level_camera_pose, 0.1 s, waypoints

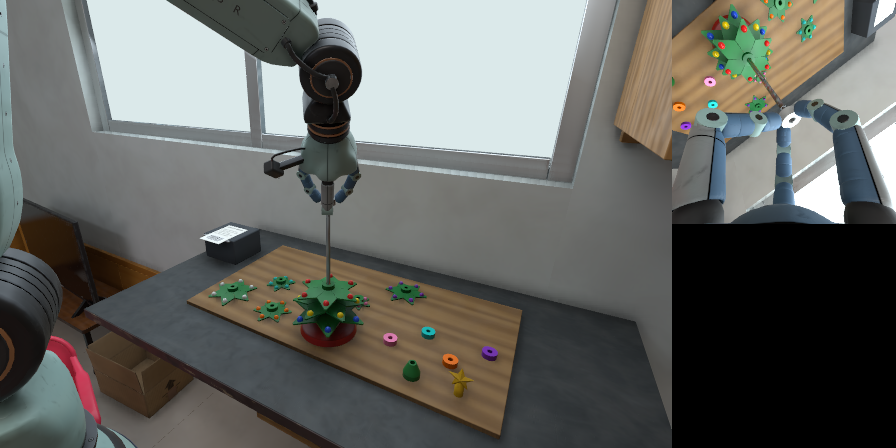R -12 189 602, -1 85 52, 2 -52 85, 20, tips 0 -12 132, 19 10 148, -18 10 147. Base. Camera 482, 0 36 93, 100 0 0
R497547400499585552502448585020t500500500i500500500m500500500 B500500500

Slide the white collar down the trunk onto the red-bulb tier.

R497550400499585552502448585005i493498498m508499497 B501500500
